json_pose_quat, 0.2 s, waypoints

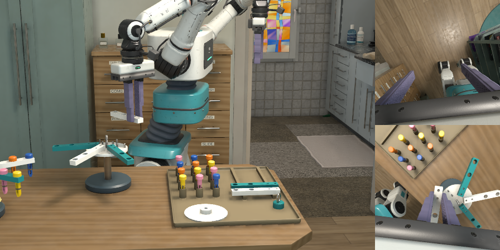R 10 -539 209, 1 0 -100, -59 -81 -1, 20. L 320 190 292, 0 0 -100, 0 -100 0, 128. Base. Camera 495 -2139 620, -19 95 -25, 98 20 0
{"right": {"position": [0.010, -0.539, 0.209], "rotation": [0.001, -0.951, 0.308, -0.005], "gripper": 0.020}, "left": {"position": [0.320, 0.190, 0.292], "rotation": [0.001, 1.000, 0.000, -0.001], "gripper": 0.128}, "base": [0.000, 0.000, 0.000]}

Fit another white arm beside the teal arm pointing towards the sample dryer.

{"right": {"position": [-0.049, -0.544, 0.202], "rotation": [-0.001, -0.931, 0.366, -0.001], "gripper": 0.000}, "left": {"rotation": [0.000, 1.000, 0.000, 0.000]}}
